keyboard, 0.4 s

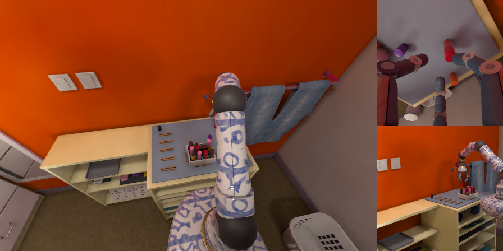R 178 591 624, 0 100 -1, 89 1 46, 43, tips 0 -29 146, 26 15 146, -25 15 146. Base. Camera 1551, 0 73 68, 100 0 0

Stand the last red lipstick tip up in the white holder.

> d7 f5 w14 e2
